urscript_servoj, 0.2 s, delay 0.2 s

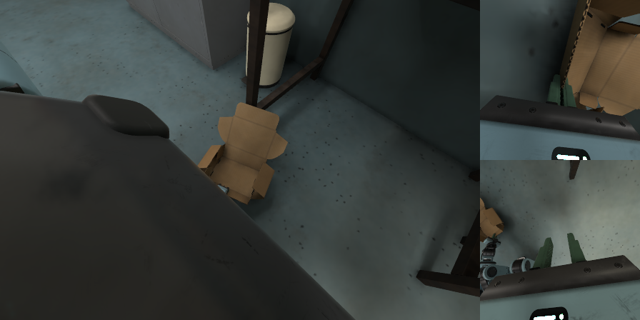R joints 95 116 -28 138 110 -82 33, 392 -423 675, 21 -3 -98, -1 -100 2, 30. L joints 26 0 -8 77 -42 -27 148, 407 243 60, 57 18 -80, 76 27 60, 3. Torso joints 15. Base. Head 44 65. Camera 289 42 873, 31 30 -90, 69 -72 0
servoj([1.6592, 2.0230, -0.4922, 2.4053, 1.9227, -1.4291, 0.5684]) # right
rq_move(186) # right
servoj([0.4501, -0.0080, -0.1352, 1.3363, -0.7266, -0.4632, 2.5882]) # left
rq_move(249) # left
set_torso([0.015])
set_base([0.000, 0.000, 0.0000])
set_head([0.7636, 1.1262])

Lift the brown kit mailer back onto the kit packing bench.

servoj([0.2952, 0.1230, -0.2006, 1.6751, -0.5596, -0.5468, 2.4375]) # left
rq_move(254) # left
set_head([0.7612, 1.1252])
